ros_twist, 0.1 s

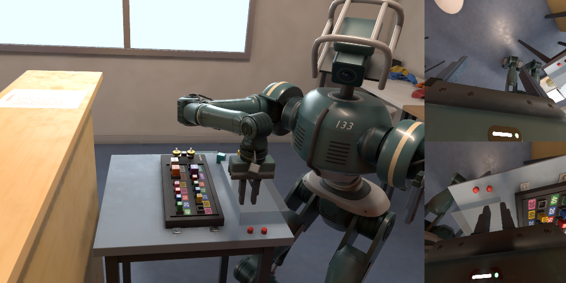R 381 -30 90, 0 0 -100, 84 -54 0, 22. L 392 408 261, 0 0 -100, 0 -100 0, 110. Base. Camera 1020 497 620, -62 -66 -41, -75 66 6

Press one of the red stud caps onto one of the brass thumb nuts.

right_twist: {linear: {x: -0.055, y: 0.117, z: -0.081}, angular: {x: 0.00, y: 0.00, z: 0.00}}
right_gripper: {position: 0.022}
left_twist: {linear: {x: 0.000, y: 0.000, z: 0.000}, angular: {x: 0.00, y: 0.00, z: 0.00}}
left_gripper: {position: 0.110}
cmd_vel: {linear: {x: 0.000, y: 0.000}, angular: {z: 0.00}}
